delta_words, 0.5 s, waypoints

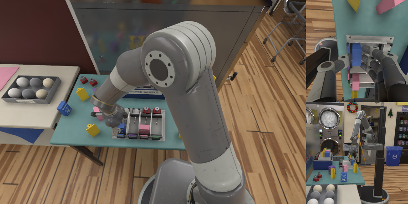R -185 743 346, 1 100 6, 6 -6 100, 23, tips 0 -24 176, 30 22 178, 0 22 178, -30 22 178. Base. Head 15 56. Camera 1704, 0 83 56, 100 0 0

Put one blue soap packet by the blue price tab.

R down 8 away 1 tipaway 0 open 2t500498500i500502500m500502500r500501500 B500500500
